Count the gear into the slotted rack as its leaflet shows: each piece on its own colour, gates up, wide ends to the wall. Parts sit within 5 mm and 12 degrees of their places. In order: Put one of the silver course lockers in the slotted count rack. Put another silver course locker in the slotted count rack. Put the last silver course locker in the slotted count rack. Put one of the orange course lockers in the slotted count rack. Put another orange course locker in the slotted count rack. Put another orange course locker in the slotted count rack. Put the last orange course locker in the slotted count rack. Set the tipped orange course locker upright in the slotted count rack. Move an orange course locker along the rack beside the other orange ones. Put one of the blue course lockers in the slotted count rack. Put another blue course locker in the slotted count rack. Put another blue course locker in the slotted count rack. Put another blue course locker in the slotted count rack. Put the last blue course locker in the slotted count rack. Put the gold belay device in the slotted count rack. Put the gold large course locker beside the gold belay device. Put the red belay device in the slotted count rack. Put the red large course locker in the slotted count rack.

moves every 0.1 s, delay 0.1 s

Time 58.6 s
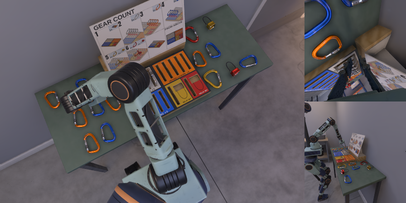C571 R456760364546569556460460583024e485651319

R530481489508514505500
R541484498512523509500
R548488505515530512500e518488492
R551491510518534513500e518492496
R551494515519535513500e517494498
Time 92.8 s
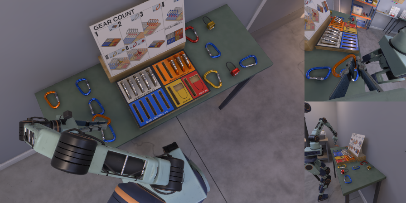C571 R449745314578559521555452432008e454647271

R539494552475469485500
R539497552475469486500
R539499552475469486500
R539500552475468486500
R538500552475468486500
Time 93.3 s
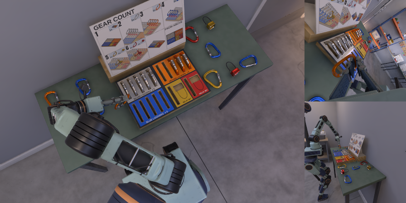C571 R471743342575553540558418499008e464641280

R539501552475468486500
R538503551475469486500
R539505551475469486500
R538506551475469486500
R537507550475469487500
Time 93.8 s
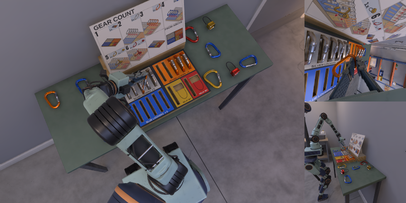C571 R492744371562557554516423562008e478635288

R535510547477471488500
R531513542480474489500
R527515535483478490500
R520518527487483493500
R513520517492489496500
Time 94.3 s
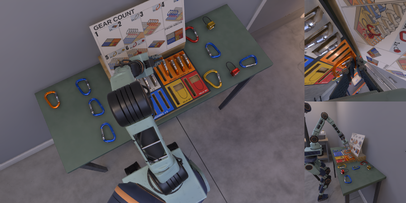C571 R510750393549567556466455583008e488635299

R506517509496494498500
R501513503
R500507500
hold
hold
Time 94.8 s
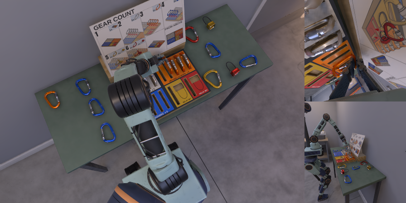C571 R512757397546569556459460582008e487639305

hold
R499504500
R499509500500501501500
R499512500
R500512500
R500512500
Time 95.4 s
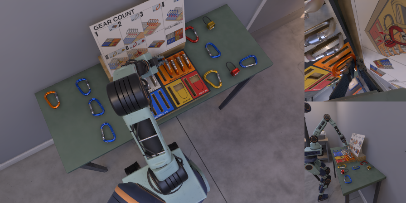C571 R512761397546569556460460582008e486641307

R499511500
R499509500
R500507500
R500505500
hold
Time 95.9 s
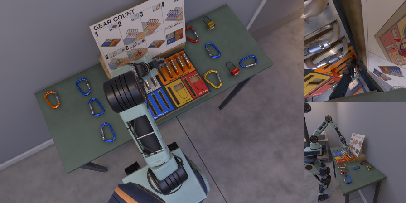C571 R512766397546569556460460582008e483644310

hold
hold
R499495502500500501500
R498489502
R499482501
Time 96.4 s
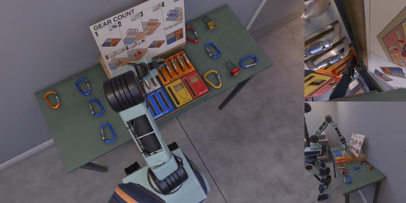C571 R512766397546569555460460583008e484644310

R500480500
R500483500
R500489500
R501495500
hold
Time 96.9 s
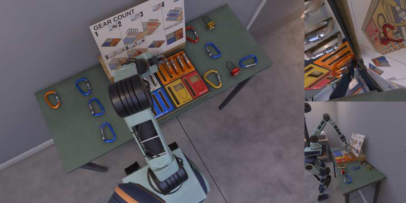C571 R512757397545570556460460583008e488639305

hold
hold
R498495499501499499500
R496490497504499499500
R491488492511497499500
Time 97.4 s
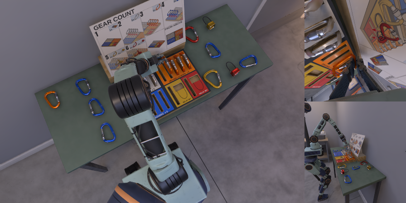C571 R512756397546568557460459582008e488639304

R486489489517495498500
R484491488519494497500
R485494490516494498500
R489496493512496499500
R493497496508498500500
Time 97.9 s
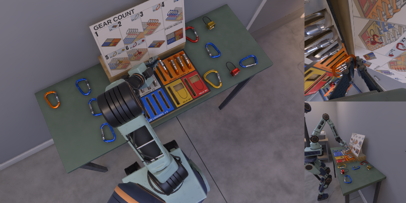C571 R504751391541547578451439563008e482638299

hold
hold
hold
B500497500
R500500499 B500491500
B500483500
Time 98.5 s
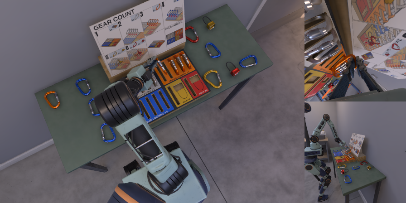C571 R503750391540544581450436559008e480639300

B500479501
B500481501
B500488500
hold
hold
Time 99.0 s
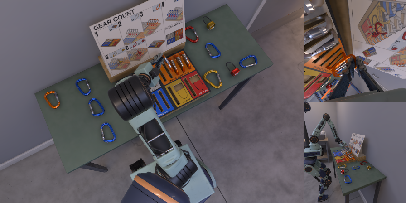C571 R512750395540544581450436559008e488639304

hold
hold
hold
R502500504499499501500
R505500508498499503500
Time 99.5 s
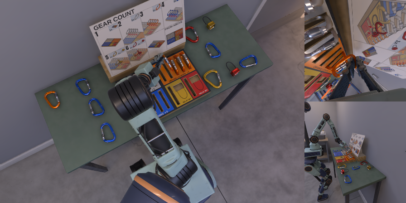C571 R511750394540544581450436559008e488639304

R506500509497499503500
R504500506498499502500
R502499503499499502500
hold
hold
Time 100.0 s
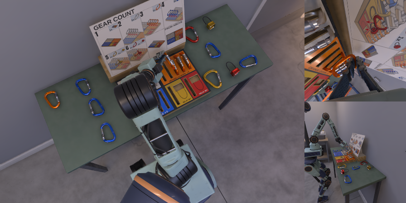C571 R513750398536548580452436560008e492638304

hold
R499505501499500501500
R499509501498500502500
R500512501498500502500
R500512500
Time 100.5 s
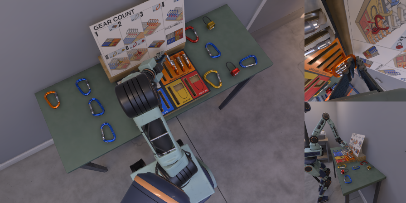C571 R513752398536550579453436561008e492638305

R500512500499500501500
R500512500
R500510499
R500508500
R500504500
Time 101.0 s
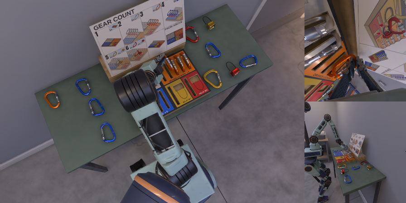C571 R513759398535552578454436562008e490642310

hold
hold
R500500500500500500500
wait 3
R500500500500500500511
hold
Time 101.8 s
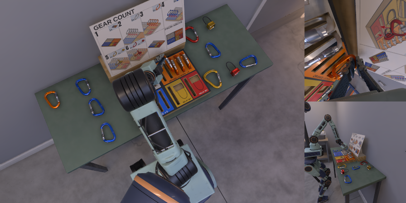C571 R513759399535551578454437562008e490642310

hold
hold
hold
R498497498500500501500
R494493496500500501505
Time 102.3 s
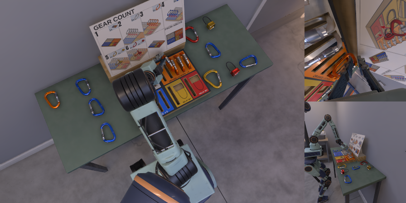C571 R513759399535551578454437562019e490642310

R491486493
R488479492
R489478493499500501500
R490481493498500502500
R482486488496499506500
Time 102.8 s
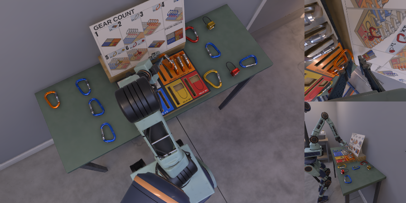C571 R508750395534553578455436563024e493636302

R470488482492498510500
R458490476489498514500
R450494472487498517500
R445497471485497518500
R444498470485497519500
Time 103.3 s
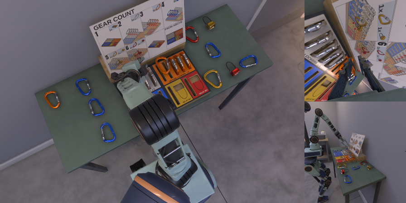C571 R487745383516572567468440573024e503628287

R443498470485497519500
R443499470485497519500
R441500470484497520500
R443501470484497520500
R443501470485497519500
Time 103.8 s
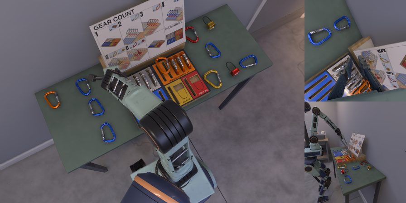C571 R456744366483588544483453587024e509625283

R442502471485496519500
R441504472484496520500
R441505475484497520500
R439507477484497520500
R437509481485497520500
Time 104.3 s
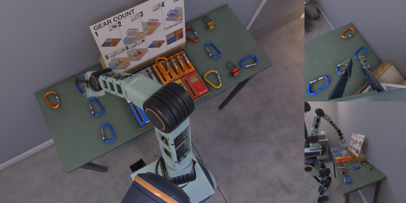C571 R424745351450585519490473596024e511628294

R438511488485497519500
R438514493486497518500
R442520503488497516500
R446526512490498514500
R454529521492499511500
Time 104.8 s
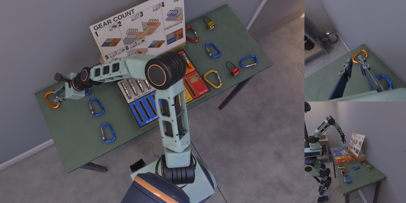C571 R391753348427568496490494599024e511650329

R465530526495500507500
R476526525497500504500
R484522523
R491516517
R495511511
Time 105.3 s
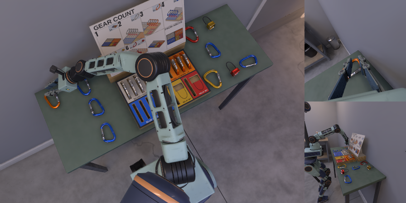C571 R376766361421561491489500599024e502676344

R498505506
hold
hold
hold
R499505501500499501500
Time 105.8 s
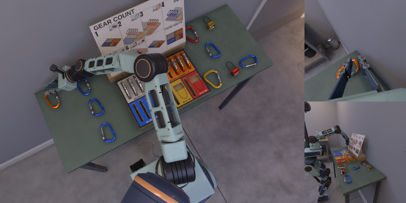C571 R375768363421561491489500599024e501679345

R498510501e497509503
R497514501500499501500
R497515499
R499514500500499500500
R500509500
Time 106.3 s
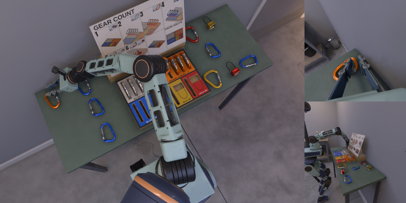C571 R374775363420560490488500599024e499684347

R500504500
hold
hold
R500500500500500500476
hold
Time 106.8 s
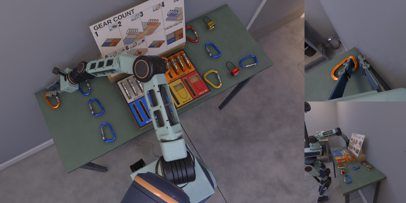C571 R374776363420560490487500599024e499686348

hold
hold
hold
hold
hold
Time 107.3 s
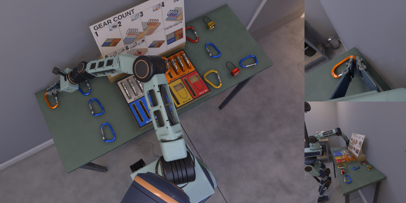C571 R374776363420560490487500599008e499686348

hold
R502495496
R505489491
R509479485
R514470479501500499500
R522462474501500498500
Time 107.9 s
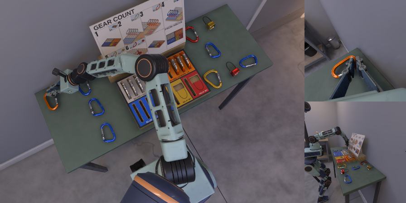C571 R376772359420560490487500599008e502682347

R530458473502499496500
R538457477503499493500
R543461484504500490500
R549466491506500488500
R555471499507500485500
